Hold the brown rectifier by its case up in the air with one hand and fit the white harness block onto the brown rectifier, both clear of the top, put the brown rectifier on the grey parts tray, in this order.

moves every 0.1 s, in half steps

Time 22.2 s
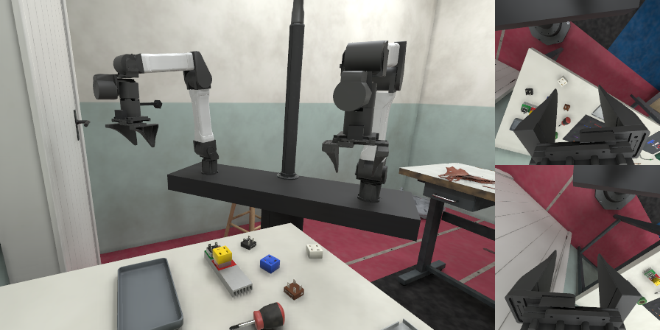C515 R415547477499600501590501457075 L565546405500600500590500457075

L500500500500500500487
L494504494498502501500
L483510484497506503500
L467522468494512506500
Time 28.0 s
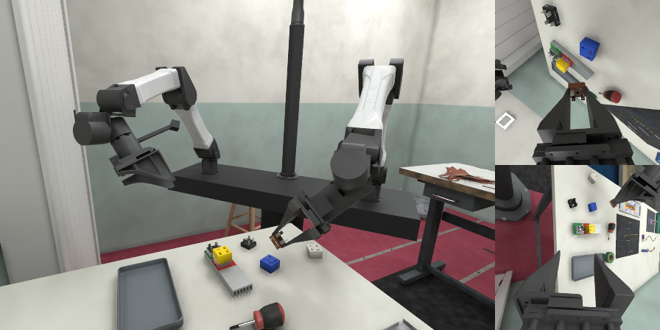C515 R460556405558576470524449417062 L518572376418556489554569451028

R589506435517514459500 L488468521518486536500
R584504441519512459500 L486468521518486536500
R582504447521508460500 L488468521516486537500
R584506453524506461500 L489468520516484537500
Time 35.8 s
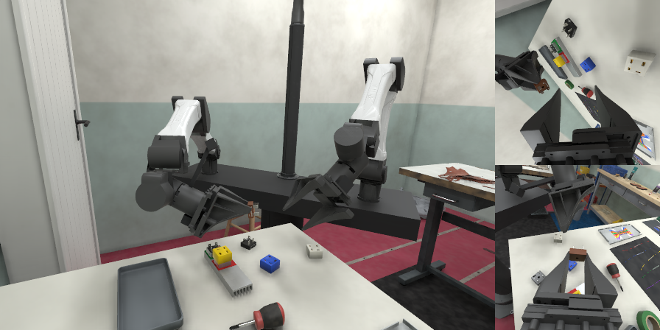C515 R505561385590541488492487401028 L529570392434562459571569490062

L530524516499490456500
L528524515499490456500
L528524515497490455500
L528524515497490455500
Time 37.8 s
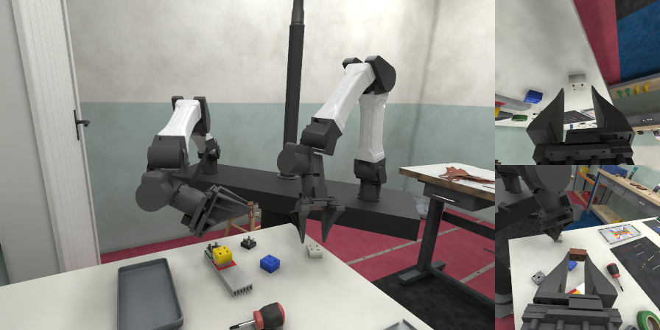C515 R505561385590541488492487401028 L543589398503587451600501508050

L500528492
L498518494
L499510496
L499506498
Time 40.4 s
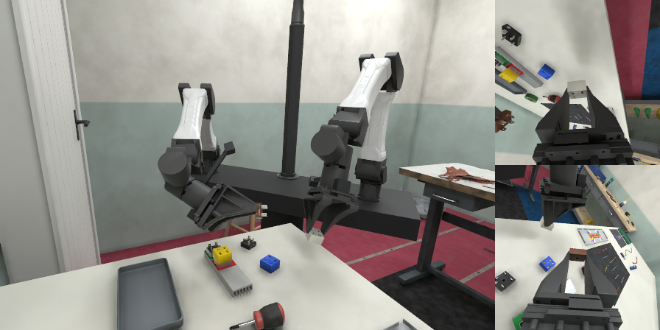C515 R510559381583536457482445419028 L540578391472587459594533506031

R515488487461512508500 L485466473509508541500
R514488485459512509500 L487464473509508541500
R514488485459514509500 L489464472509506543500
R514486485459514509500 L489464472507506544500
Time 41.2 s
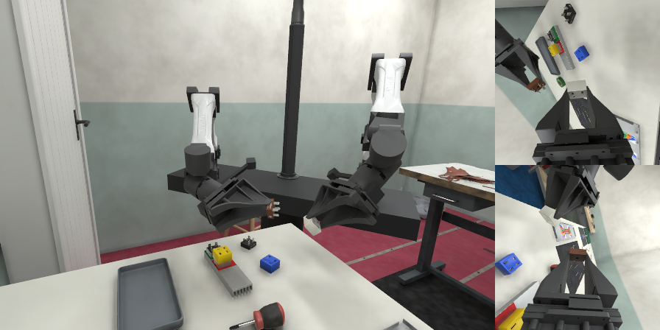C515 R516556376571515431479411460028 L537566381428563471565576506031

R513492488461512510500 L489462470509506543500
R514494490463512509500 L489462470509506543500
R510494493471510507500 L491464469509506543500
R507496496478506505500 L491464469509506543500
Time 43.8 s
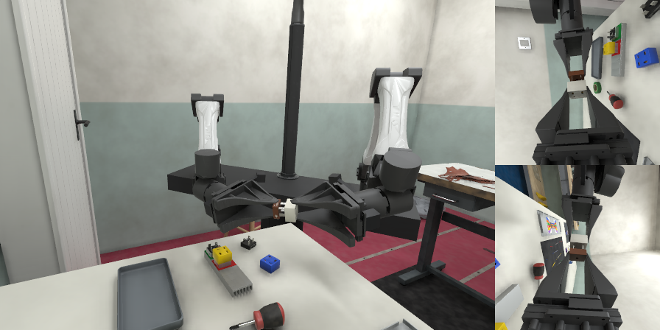C515 R518555374565502424482403482028 L524555373403518483516598515031

L494500506
L493498504
L493500504
hold
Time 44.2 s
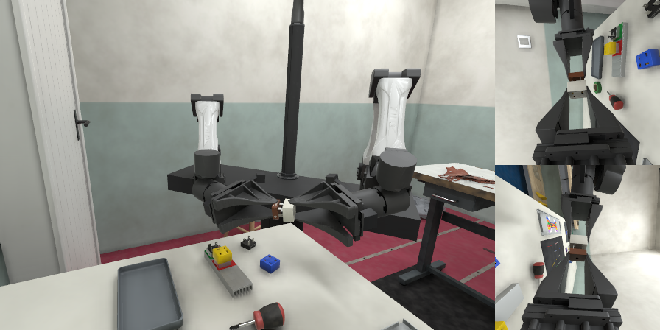C515 R518555374565502424482403482028 L523555374403517481515598514031

hold
L497500505
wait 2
R520492511492494496500 L492502521506508505500
R539488519489486493500 L486502538509514508500
R554478527491484497500 L480500552508520506500
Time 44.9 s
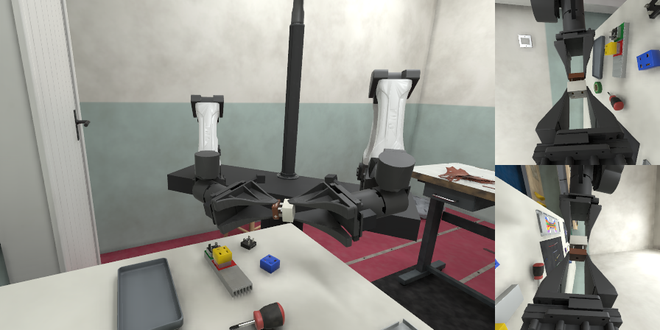C515 R519555374566500425480403483028 L523555374403516481513598515031

R567468534491480505500 L474494565508524500500
R573462538488472510500 L472492571507534496500
R576456543486462510500 L473490575509544495500
R572464543484458503500 L474494573513548502500
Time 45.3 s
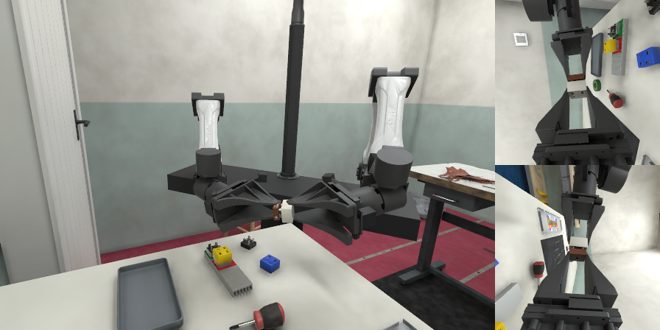C515 R521554374566504425485403482028 L521555374404520481518598513031

R569470548482456491500 L479498575517548514500
R575476559481460485500 L482504585519542519500
R583474566483466484500 L483500595517538520500
R586462570484470495500 L483492601514536510500
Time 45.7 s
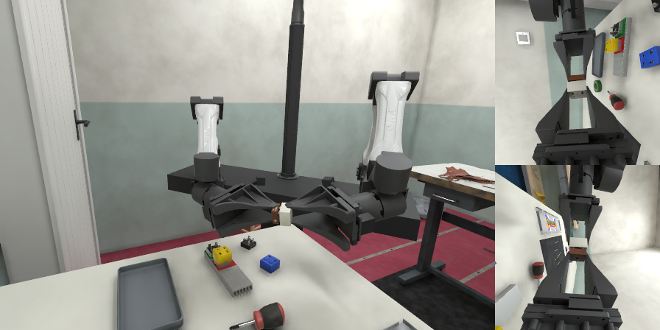C515 R521555373566500425481403483028 L520556374403515481512598515031

R585456564487470504500 L480488598510536499500
R578452556488466510500 L479484588508542493500
R572456549486458510500 L481486581509550495500
R569466546484454501500 L482492577512554505500
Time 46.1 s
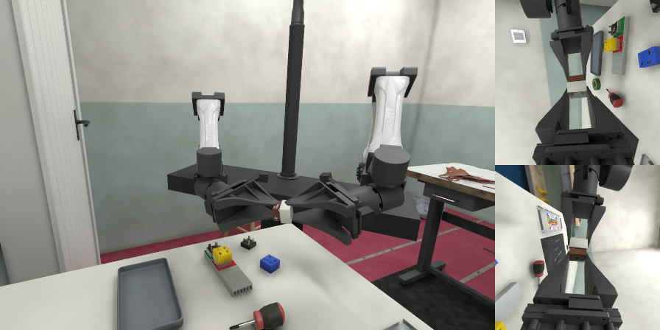C515 R521554373564505424485403481028 L520555374404521479518597514032

R570472550481452491500 L485494580515552516500
R577478560479456488500 L488500590517548520500
R582474569481464487500 L487496600517542520500
R583464571484466495500 L486490603512542513500
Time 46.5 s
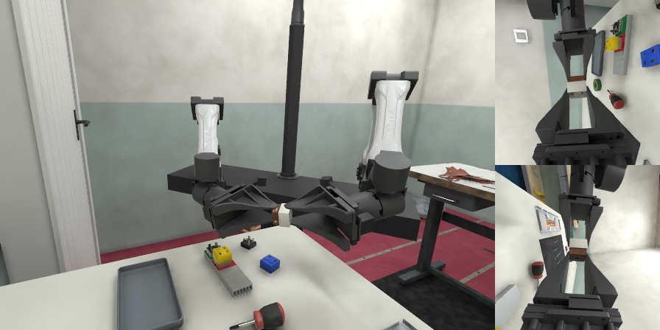C515 R521555372566500424481403484028 L520556373403516479513598515031

R581458565486466502500 L483486600509542503500
R577454560487462506500 L481484594510546499500
R576456558487458504500 L482488591511552501500
R577464560485456500500 L484494591514554506500
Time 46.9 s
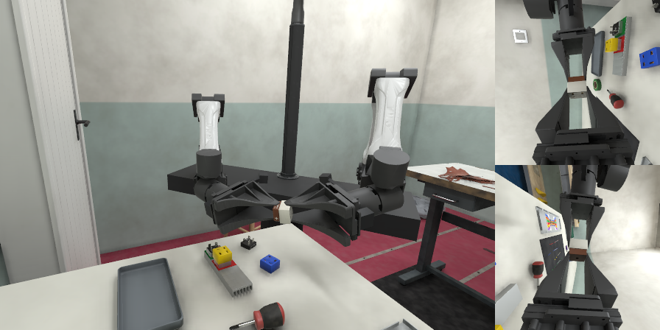C515 R521554373565502424483403482028 L520555374404519479516598515031

R580468561482454497500 L485496593514552510500
R583470566481454493500 L488498598512550513500
R587466572481456493500 L488496602514550512500
R588460573 L486492605514548510500
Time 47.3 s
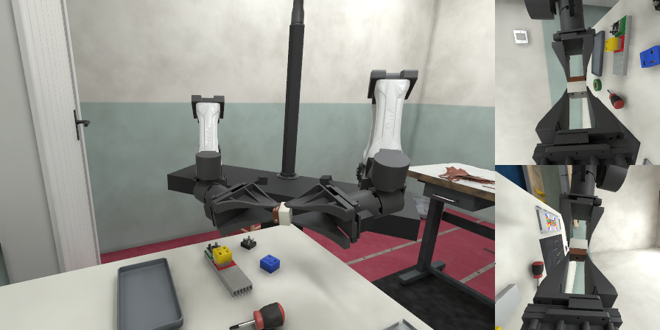C515 R521555373565501424482403483028 L520556374404517480514598514031

R587456572485458498500 L486490603514548506500
R585452566485458500500 L484486599512550505500
R582452563484456501500 L483486593512552505500
R582460563
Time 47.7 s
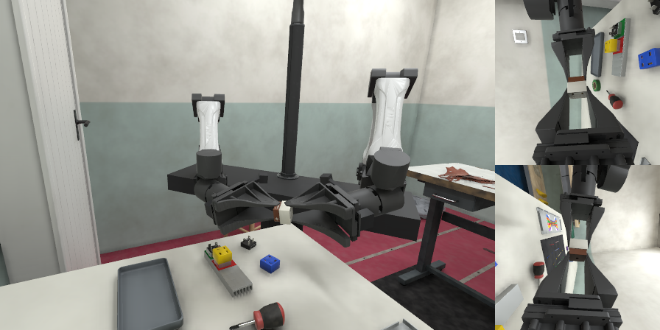C515 R522554373565503424483403482028 L520555374404519480516597516032

R578464562480458498500 L486494590512548511500
R558474551484468496500 L495496571509538510500
R531482534489480497500 L504496547506526506500
R508490519493490498500 L511496524503514503500
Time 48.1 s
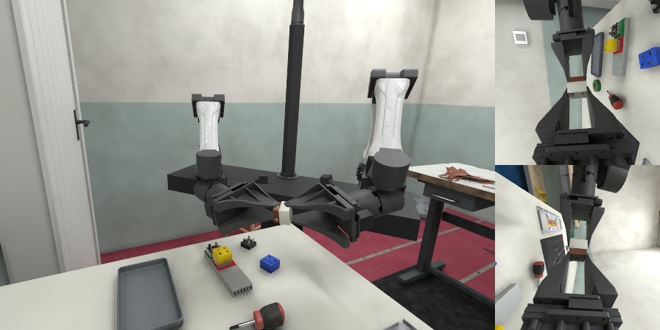C515 R521555373564503424483403482028 L520556374404518480516598515031

R489496505496500499500 L516496504501504502500
R484494501496502499500 L513496496499502503500
R483494499497502499500 L511496495499500503500
R495492504497498499500 L504494505501504502500
R509490508496494499500 L500494515501508502500
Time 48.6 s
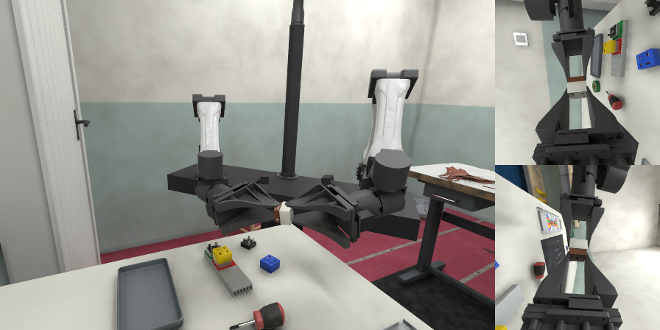C515 R518556373562503422482403483028 L522556373404518478515598515031

R511490509 L498494515
R509490508496494499500
hold
hold
L501496510503506503525
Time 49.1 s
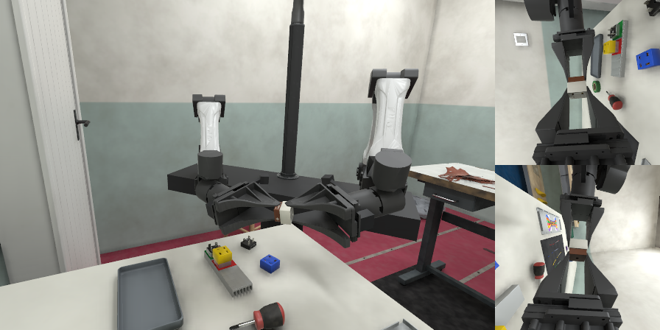C515 R519555373563502422482403483028 L522556373404518479516598515031

hold
hold
hold
L501500504500502500500
L501500504500500500500
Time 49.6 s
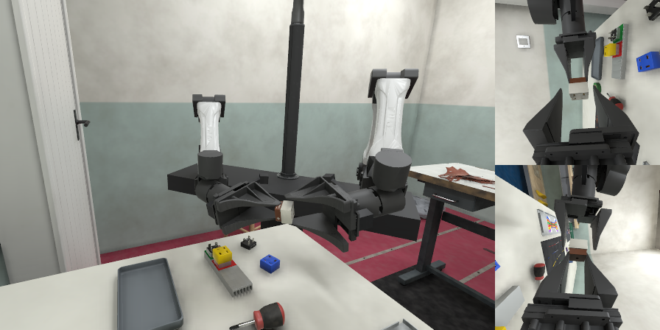C515 R519555373564502423482403483028 L522555374403518481515598515056

L499500504500498500500
L500498500497488499500
L498496494497478497500
L498496492494470495500
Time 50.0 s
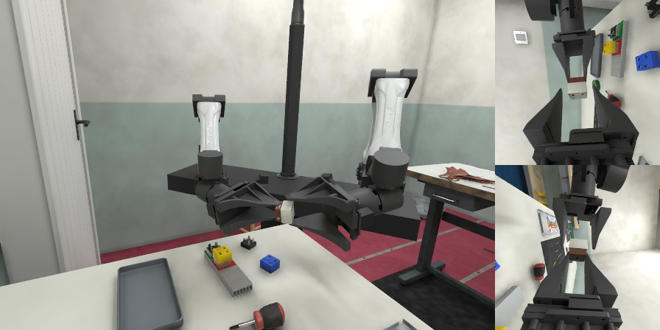C515 R519555373564502423482403483028 L522555374405519475515598516056

L498498492494466495500
L500498494494464495500
L500500494494466495500
L502498493497472497500
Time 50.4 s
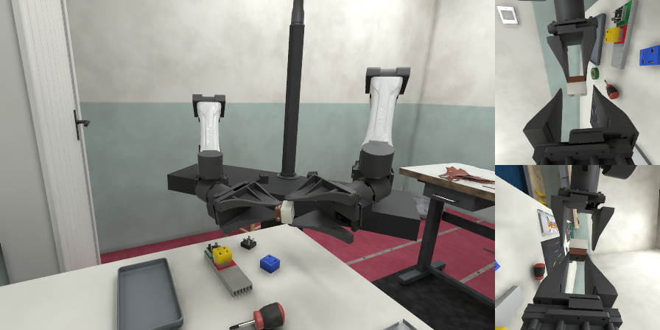C515 R519555373564502423482403483028 L522556373414521454515598516056

L501498496497480499500
hold
hold
L501496497
hold
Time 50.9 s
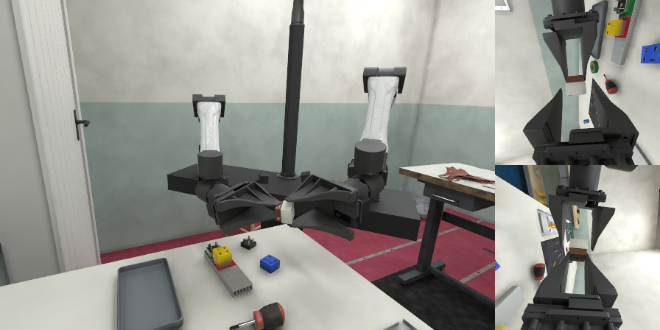C515 R519555373564502423482403483028 L522556372418522447515597516056

L499496498498500501484
hold
L503496497498498501460
L503496497498498501460
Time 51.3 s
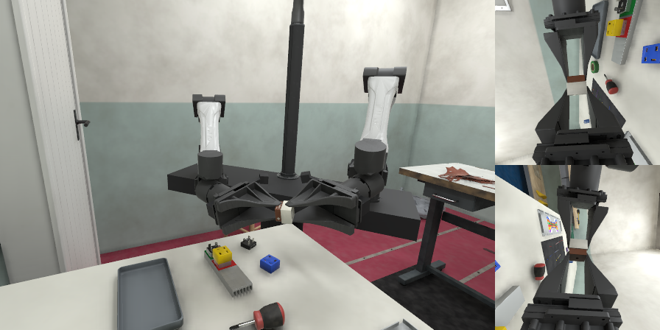C515 R519556373564502423482403482028 L522556372418521447515598516031

L502498499500500500500
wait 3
R501490502496498499534
hold
hold
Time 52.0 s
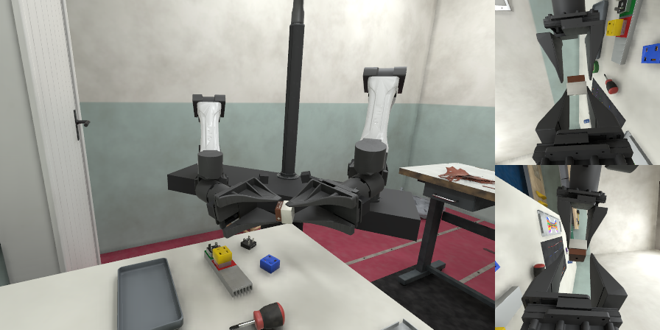C515 R519555374564502423482403483058 L522556372418521447515598516031

hold
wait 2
R499494503
R492494502
R480496510498498501500 L502498499
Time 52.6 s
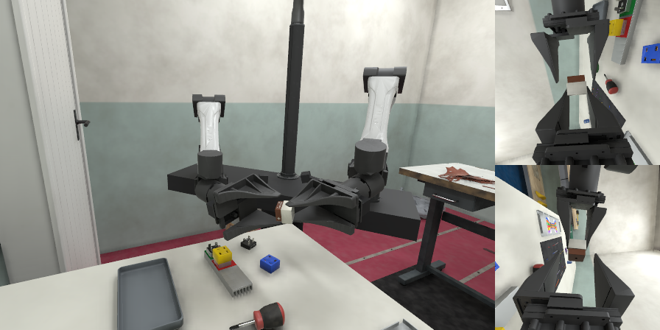C515 R519555374564501424482403484062 L522556372418521447515598516031

R464498519501498504500 L508498498
R449498537505496509500 L503498497496502495500
R434496558510492518500 L491500499490504488500
R427496575516490524500 L471504503483506480500
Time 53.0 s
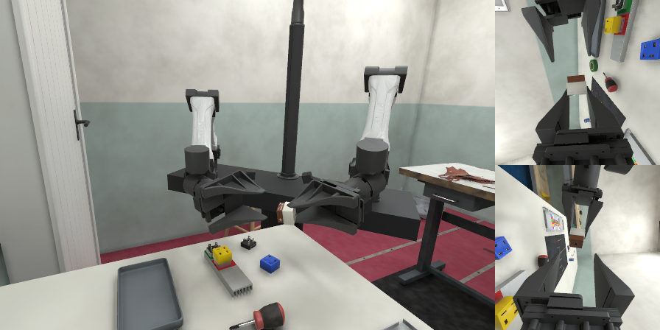C515 R510555379566507425488403480062 L523556372418523447518597514031

R423496582518488530500 L454506506479508473500
R418496588521486533500 L440510508475510468500
R418496594523486535500 L433510508473512466500
R417496597523486535500 L430512509472512465500
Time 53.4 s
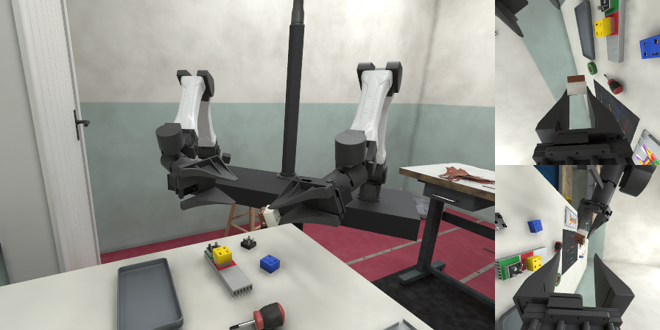C515 R494554394567530432510406468062 L513558373421531448537593499031

R416494595523486533500 L428512510472510465500
R416494593521484533500 L425514508474510464500
R418492592520484531500 L425516508474510464500
R419492592520484531500 L425516508474512464500
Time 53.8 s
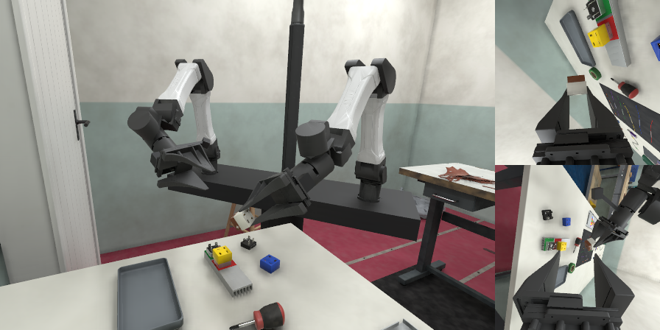C515 R478554411563553444534416458062 L499560374425541447557580482031

R421490591521486533500 L427516508472512465500
R421490589521486535500 L427516508473510466500
R419490590521486535500 L426514506472510465500
R416490593521486535500 L426512506474510464500
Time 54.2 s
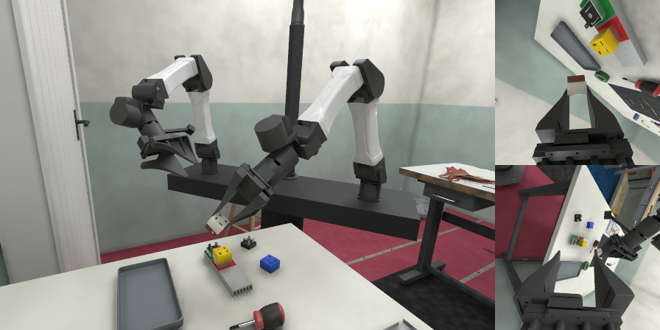C515 R463552427554573458555432452062 L486563375432548445571561465031

R416488595521488533500 L427510508474510464500
R413488598521486535500 L427512508474510464500
R413490598521486535500 L429512507472512465500
R412490596521486535500 L430514511474512464500
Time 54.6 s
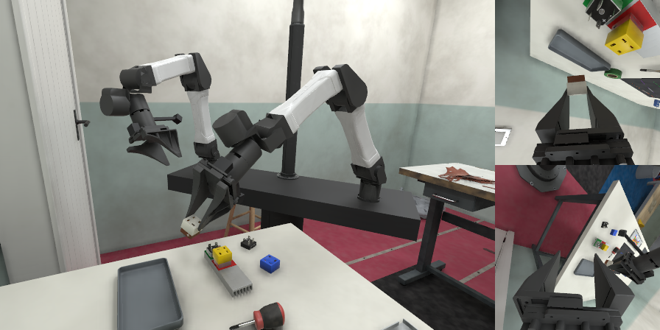C515 R447551445539588472572452449062 L472565377440554441580537452031

R412484594521486535500 L430516511474510464500
R411482592521486535500 L433518508475510466500
R413484592521486535500 L437522505475510468500
R416488589521486533500 L446530500482508474500
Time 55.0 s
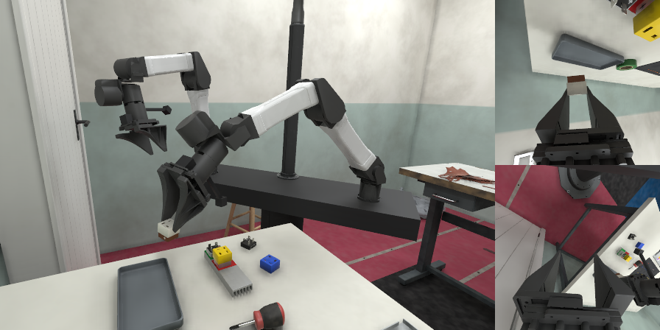C515 R431548461520597487584476451062 L460568378448556436581511443031

R420490585521486533500 L460542487488504483500
R431490574517488528500 L476546482493502492500
R448490556513492521500 L486540483
R468492537508496512500 L491526486
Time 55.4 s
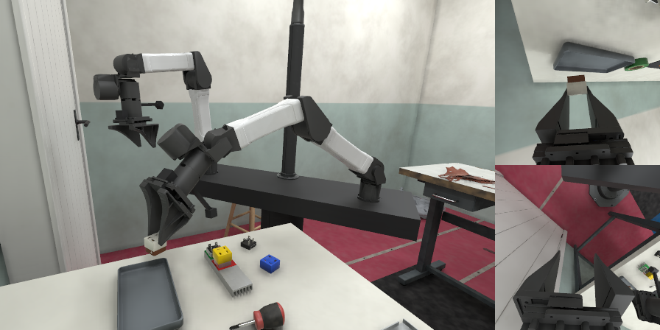C515 R417547474502600498590497456062 L454576376450557435581502441031

R485496519506498506500
L496502495
hold
L499500496
L496504493
